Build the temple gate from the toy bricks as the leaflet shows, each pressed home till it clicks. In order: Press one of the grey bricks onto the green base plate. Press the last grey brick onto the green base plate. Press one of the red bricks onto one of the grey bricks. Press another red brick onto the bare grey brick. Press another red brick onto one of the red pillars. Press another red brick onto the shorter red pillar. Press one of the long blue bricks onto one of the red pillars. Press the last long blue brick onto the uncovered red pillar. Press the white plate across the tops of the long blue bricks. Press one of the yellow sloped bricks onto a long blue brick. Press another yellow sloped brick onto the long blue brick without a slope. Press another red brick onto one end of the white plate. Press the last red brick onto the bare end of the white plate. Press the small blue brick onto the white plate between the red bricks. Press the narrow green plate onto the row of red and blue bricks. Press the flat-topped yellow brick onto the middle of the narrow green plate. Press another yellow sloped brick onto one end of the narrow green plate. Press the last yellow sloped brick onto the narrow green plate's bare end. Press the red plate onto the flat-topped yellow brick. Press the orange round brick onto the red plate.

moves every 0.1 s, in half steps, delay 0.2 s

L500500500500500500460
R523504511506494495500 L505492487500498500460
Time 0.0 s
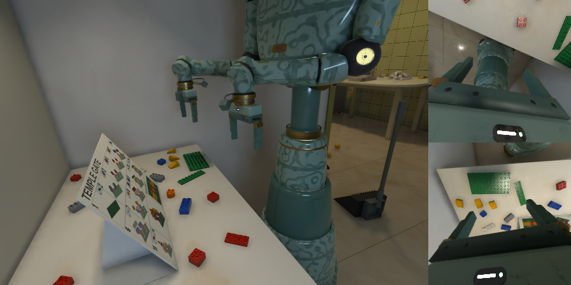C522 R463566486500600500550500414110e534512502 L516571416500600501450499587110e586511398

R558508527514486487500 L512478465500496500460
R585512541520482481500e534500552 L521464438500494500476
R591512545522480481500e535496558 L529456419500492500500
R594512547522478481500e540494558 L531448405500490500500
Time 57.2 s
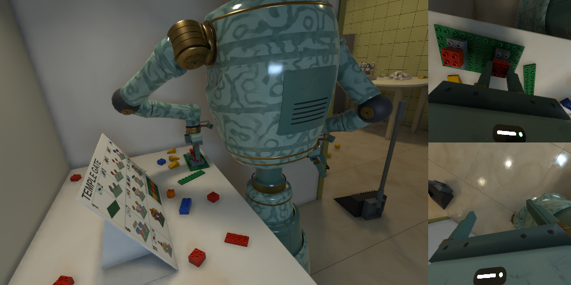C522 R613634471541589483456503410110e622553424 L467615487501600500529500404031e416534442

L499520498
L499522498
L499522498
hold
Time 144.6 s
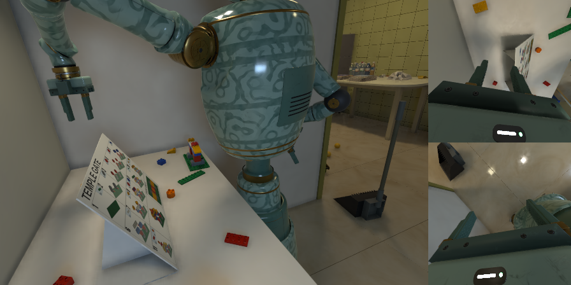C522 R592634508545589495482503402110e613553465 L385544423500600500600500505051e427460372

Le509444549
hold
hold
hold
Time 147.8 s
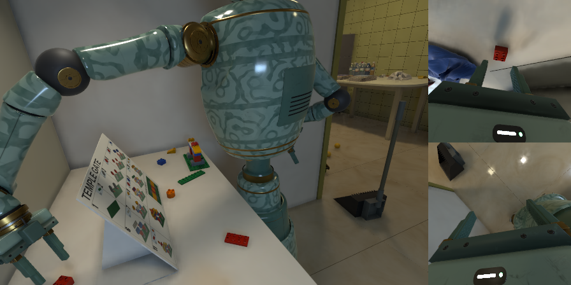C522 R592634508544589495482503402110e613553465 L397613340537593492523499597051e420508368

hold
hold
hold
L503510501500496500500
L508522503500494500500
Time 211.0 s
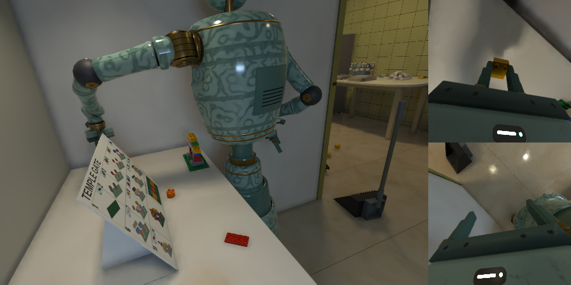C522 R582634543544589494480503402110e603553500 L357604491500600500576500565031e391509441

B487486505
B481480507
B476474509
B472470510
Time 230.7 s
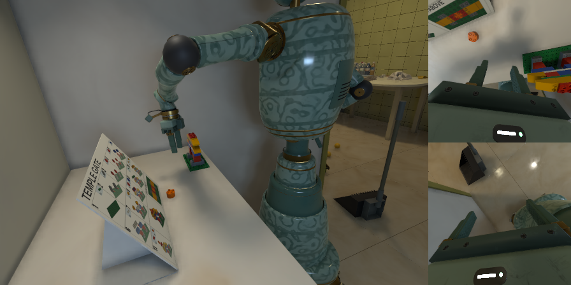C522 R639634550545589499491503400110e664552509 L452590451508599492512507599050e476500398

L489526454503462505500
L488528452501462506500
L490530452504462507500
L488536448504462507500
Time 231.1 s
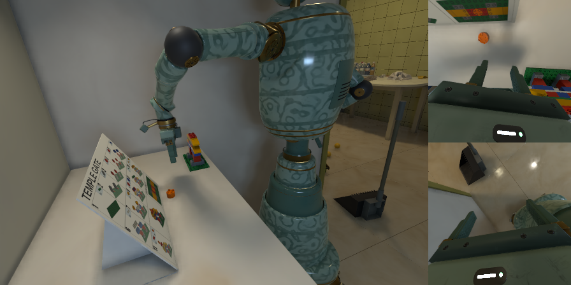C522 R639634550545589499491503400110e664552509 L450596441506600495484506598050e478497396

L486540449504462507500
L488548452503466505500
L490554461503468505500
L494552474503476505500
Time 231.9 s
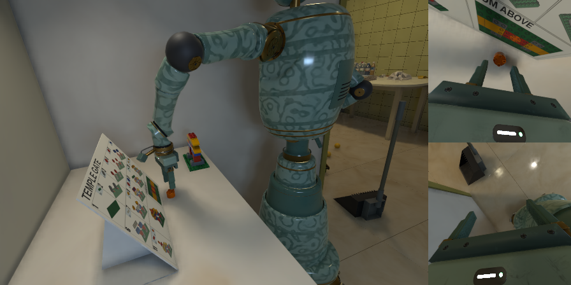C522 R639634550545589499491503400110e664552509 L446614427500600500446500584050e478501396

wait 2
L500512500
L499524498
L499534498
L499536498
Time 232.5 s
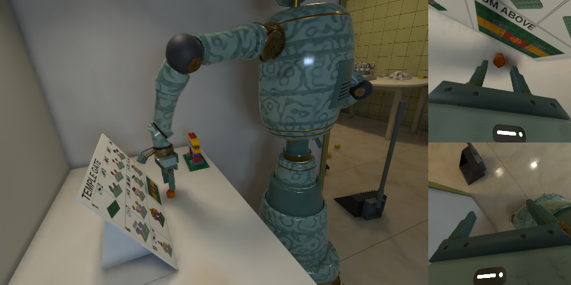C522 R639634550545589499491503400110e664552509 L446615427500600500446500584050e477503397

L500530500
L501520502
L500510500
hold
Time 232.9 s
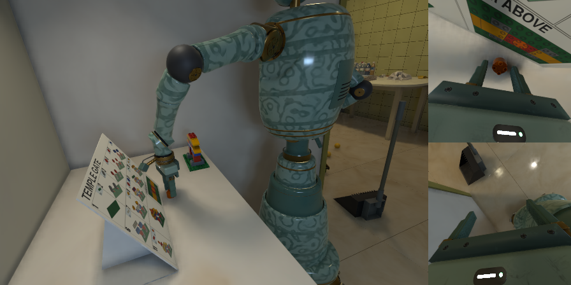C522 R639634550545589499491503400110e664552509 L446622427500600500446500584050e477508399

hold
L501498502500500500460
L500498500500500500460
L500498500500500500469
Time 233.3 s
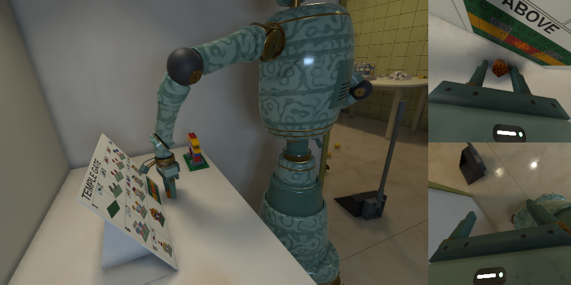C522 R639634550545589499491503400110e664552509 L446623427500600500446500584045e477509399

hold
L500496500
L500476500
L501452506500502500500
L506432526500510500500
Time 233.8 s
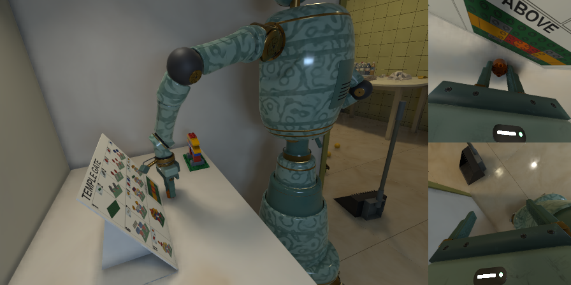C522 R639634550545589499491503400110e664552509 L446622427500600500446500584031e477507398

L513424549500518500500
L519424566500528500500
L522430576500534500500
L520438577499536498500
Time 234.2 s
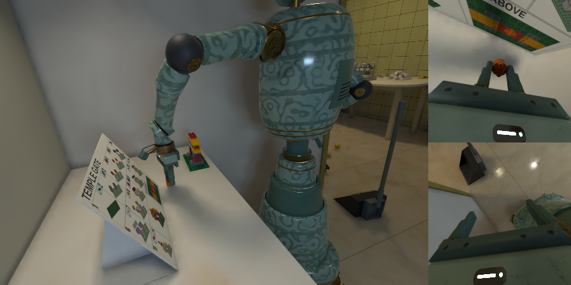C522 R639634550545589499491503400110e664552509 L447610432499600500452500588031e478500396

L519440575499538498500
L520446573501538497500
L519450571502538499500
L519456571500538500500
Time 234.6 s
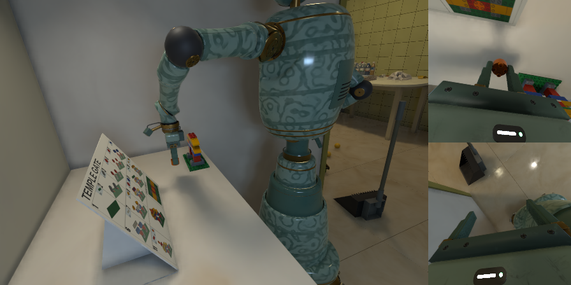C522 R639634550545589499491503400110e664552509 L452595449500600500479500598031e477498396

L519458571500538500500
L521460574500538500500
L520462577500538500500
L521466579500536500500
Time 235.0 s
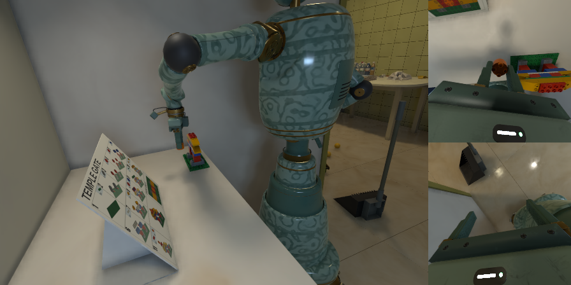C522 R639634550545589499491503400110e664552509 L456586464500600500507500600031e475503400

L522470585500538500500
L522478590500536500500
L522488596499536498500
L518502587500530500500
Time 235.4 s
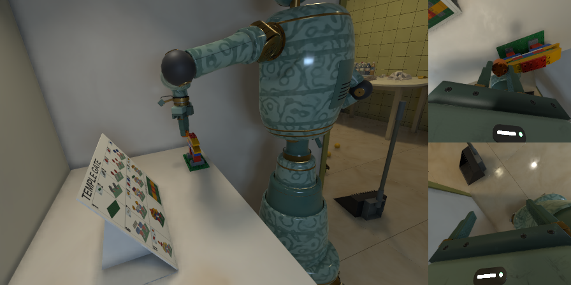C522 R639634550545589499491503400110e664552509 L460579480499600500534500594031e469514411

L514516573500524500500
L509528545500514500500
L504534518
L501524502
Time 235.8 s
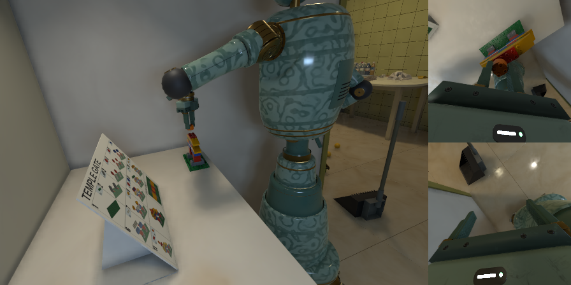C522 R639634551545589499491503400110e664552509 L463580497500600500552500586031e466524426

hold
hold
hold
L502504499501500502500
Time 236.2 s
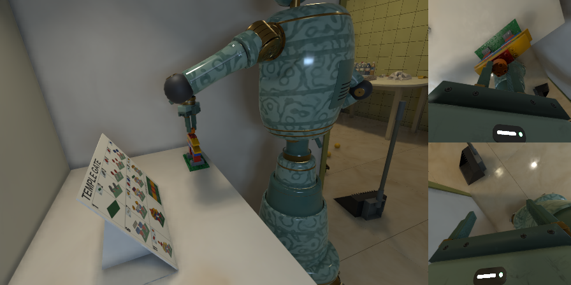C522 R639634550545589499491503400110e664552509 L464584498500600500552500585031e466525426

L502510499501498502500
L500512500501498502500
L499512503
L500512500
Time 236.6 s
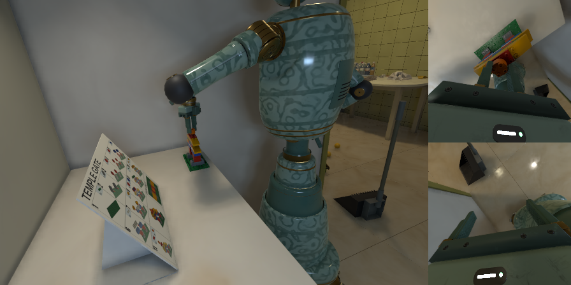C522 R639634550545589499491503400110e664552509 L464586498499600500552500586031e467526426

L502514499
L502518499
L502522499
L501520497
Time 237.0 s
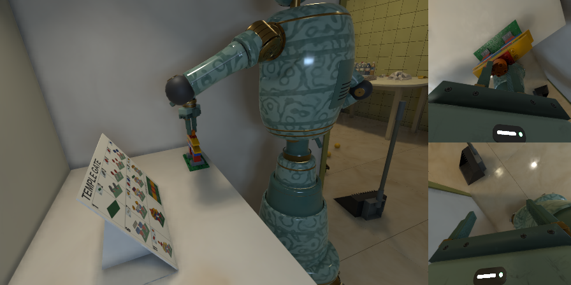C522 R639634550545589499491503400110e664552509 L464588499498600501552500586032e467527426

hold
hold
L501510497
L501500497499500498515
L502498499
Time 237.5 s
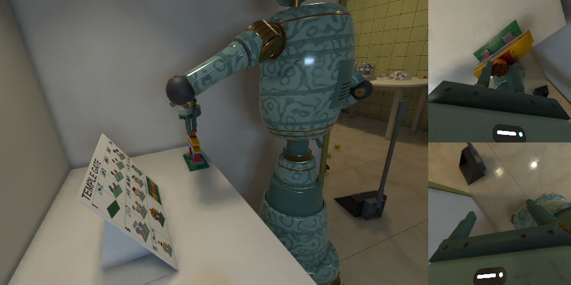C522 R639634550545589499491503400110e664552510 L464588499498600501552500586031e467527426

L502498499
hold
L502494499
L500474500
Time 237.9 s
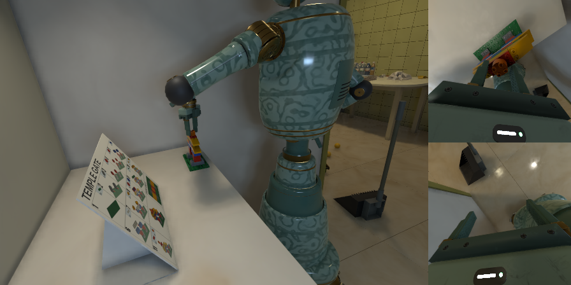C522 R639634550545589499491503400110e664552509 L464587498499600500552500586046e467527426

L503450501500500500534
L515426499
L530414498
L538416497
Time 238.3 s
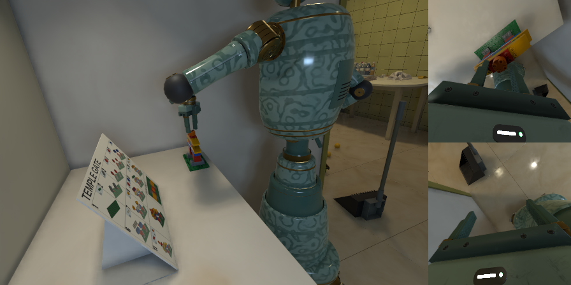C522 R639634550545589499491503400110e664552510 L464581498499600500552500586061e465522425

L538426497
L532442498
L524458499
L513478498
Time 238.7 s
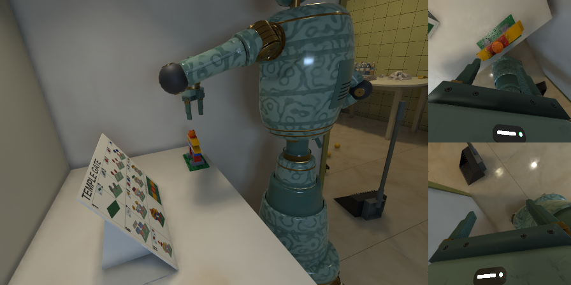C522 R639634550545589499491503400110e664552509 L471564498498600501552500586080e463515426

L504492500
L500498500
hold
hold
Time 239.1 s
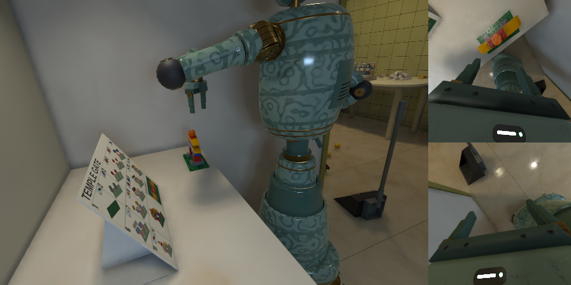C522 R639634550545589499491503400110e664552509 L474560498499600500552501586080e462514426

hold
hold
L500502500
hold
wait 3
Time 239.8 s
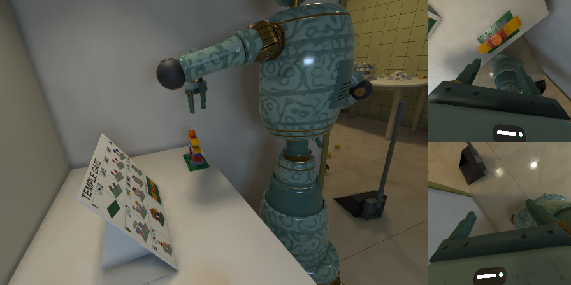C522 R639634550545589499491503400110e664552509 L474560498499600500552501586080e462514426

hold
hold
hold
hold
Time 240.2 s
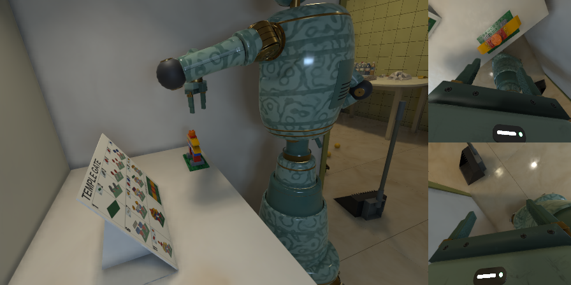C522 R639634550545589499491503400110e664552509 L474560498499600500552501586080e462514426

hold
hold
hold
hold
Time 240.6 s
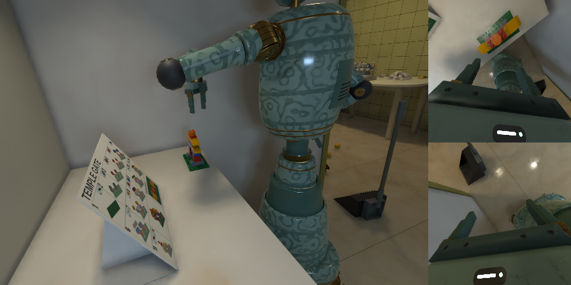C522 R639634550545589499491503400110e664552509 L474560498499600500552501586080e462514426

done
